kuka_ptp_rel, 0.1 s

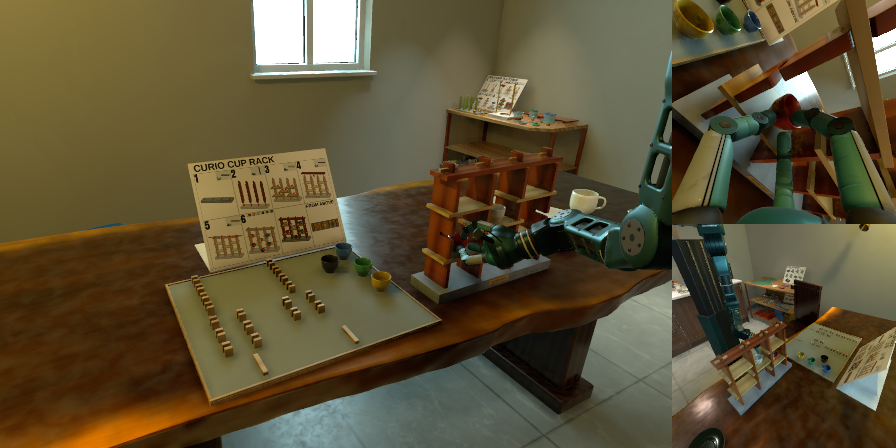R joints 51 -9 86 59 -67 -11, 437 -196 135, 88 -35 -33, -17 -87 47, 23, tips 0 -20 152, 17 10 152, -17 10 152. Torso joints 826. Base. Camera 56 771 605, 58 -71 -39, -77 -64 2

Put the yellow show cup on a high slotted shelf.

PTP_REL {A1 1.08, A2 -1.48, A3 1.61, A4 -0.07, A5 -0.97, A6 -0.47}
GRIP(23.2)
